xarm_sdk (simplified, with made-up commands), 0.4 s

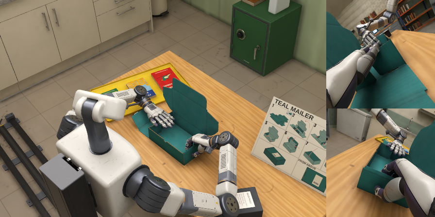R 500 -5 46, -28 31 -91, 7 95 30, 16, tips 16 35 122, 21 66 125, 4 67 125, -12 69 121, -27 68 109. L 531 241 9, -14 -53 -83, 6 84 -54, 29, tips 51 -105 74, 27 -145 95, 4 -154 102, -17 -145 97, -40 -125 83. Base. Camera -428 -854 1500, 49 54 -68, 70 -71 -6
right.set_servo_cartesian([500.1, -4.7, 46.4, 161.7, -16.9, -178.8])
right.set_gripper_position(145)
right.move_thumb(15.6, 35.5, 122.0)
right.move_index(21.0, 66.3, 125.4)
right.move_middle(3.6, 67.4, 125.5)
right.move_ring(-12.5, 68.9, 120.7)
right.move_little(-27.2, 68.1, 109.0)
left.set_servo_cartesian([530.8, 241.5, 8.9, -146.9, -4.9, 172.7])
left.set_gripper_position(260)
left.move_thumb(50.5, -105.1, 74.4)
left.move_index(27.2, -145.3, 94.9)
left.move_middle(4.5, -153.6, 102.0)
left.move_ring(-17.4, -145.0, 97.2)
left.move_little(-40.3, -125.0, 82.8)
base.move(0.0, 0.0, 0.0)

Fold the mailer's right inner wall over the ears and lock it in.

right.set_servo_cartesian([501.9, -6.6, 42.9, 162.2, -17.2, -178.9])
right.set_gripper_position(19)
right.move_thumb(15.7, 36.2, 122.1)
right.move_index(21.2, 58.9, 123.4)
right.move_middle(4.6, 61.9, 123.5)
right.move_ring(-12.5, 68.9, 121.7)
right.move_little(-27.2, 67.6, 108.9)
left.set_servo_cartesian([528.6, 241.6, -4.1, -147.9, -6.0, 172.8])
left.set_gripper_position(269)
left.move_thumb(50.3, -104.0, 76.5)
left.move_index(27.3, -145.9, 94.2)
left.move_middle(4.6, -153.7, 101.6)
left.move_little(-39.7, -121.4, 86.9)
base.move(0.0, -0.1, 0.0)
